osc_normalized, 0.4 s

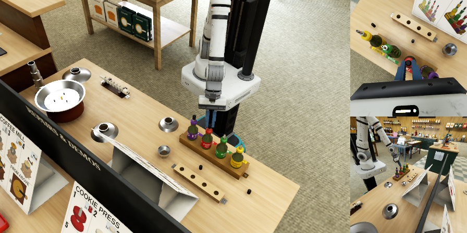R 353 296 177, 30 30 -91, 71 -70 0, 14. Camera 1032 823 1086, -47 -52 -72, -76 66 2

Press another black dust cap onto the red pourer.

[0.004, -0.011, 0.064, 0.002, 0.001, -0.001, 0.48]
